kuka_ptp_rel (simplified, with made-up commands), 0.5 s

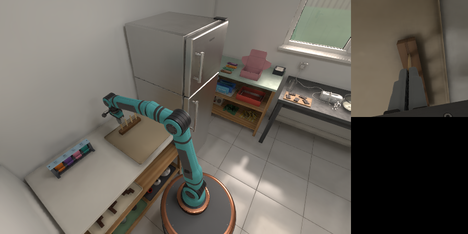R joints -20 10 92 -3 78 94, 719 229 926, 2 -5 -100, 96 29 0, 2. Base. Camera -299 444 1835, 59 -45 -67, -60 -80 0

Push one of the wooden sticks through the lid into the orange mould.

PTP_REL {A1 -3.78, A2 0.94, A3 -9.11, A4 0.06, A5 8.39, A6 3.30}
GRIP(0.0)
